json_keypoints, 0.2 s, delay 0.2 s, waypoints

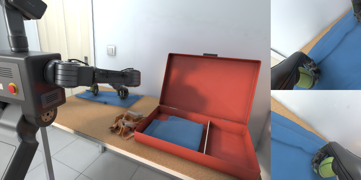R 622 -201 22, 14 -2 -99, 98 -17 14, 0, tips 16 44 122, 21 55 124, 4 57 124, -13 55 122, -28 57 109. L 610 32 21, 14 -2 -99, -98 17 -14, 0, tips 16 -42 122, 21 -53 124, 4 -56 124, -13 -53 121, -28 -56 110. Base. Camera -462 -667 501, 90 29 -33, 32 -95 4
{"right": {"points": [605.7, -198.8, 140.6, 612.6, -199.3, 20.4, 632.1, -202.6, 23.2], "thumb": [15.5, 44.3, 121.8], "index": [21.0, 55.2, 123.9], "middle": [4.2, 57.1, 124.1], "ring": [-12.5, 55.4, 122.0], "little": [-27.7, 57.3, 109.5]}, "left": {"points": [593.5, 35.0, 139.6, 600.5, 33.8, 19.4, 620.0, 30.4, 22.2], "thumb": [15.5, -41.6, 122.2], "index": [20.9, -53.3, 124.2], "middle": [4.1, -56.4, 124.2], "ring": [-12.6, -53.2, 121.3], "little": [-27.8, -55.6, 109.7]}, "base": [0.0, 0.0, 0.000]}

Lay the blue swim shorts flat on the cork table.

{"right": {"points": [607.1, -198.1, 140.5, 609.3, -198.3, 19.8, 635.3, -202.6, 23.2], "thumb": [15.2, 35.8, 124.6], "index": [20.9, 57.3, 125.7], "middle": [4.2, 57.2, 124.7], "ring": [-12.5, 58.3, 122.0], "little": [-27.6, 60.2, 109.5]}, "left": {"points": [594.4, 35.5, 140.5, 598.1, 34.4, 19.9, 622.8, 30.1, 23.4], "thumb": [15.5, -36.5, 124.7], "index": [21.0, -56.9, 125.3], "middle": [3.9, -56.9, 125.5], "ring": [-12.6, -58.0, 121.4], "little": [-27.8, -59.4, 108.7]}, "base": [-0.4, 0.1, 0.000]}
